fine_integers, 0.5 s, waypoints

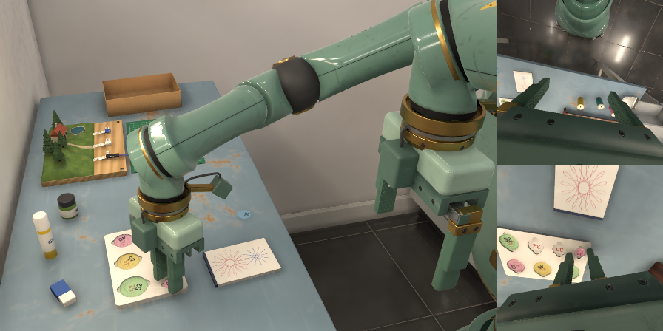R 596 -148 22, 6 5 -100, -48 88 1, 26. L 349 45 210, 0 0 -100, 0 100 0, 110. Camera 611 381 552, -21 -81 -55, -97 25 0
59562,-14828,2189,-7643,29726,464,2571,34865,4498,21010,4,31390,55,11000

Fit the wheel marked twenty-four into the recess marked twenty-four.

59358,-14829,4337,-7496,29780,443,3971,34869,4486,21024,-1,31419,2,11000
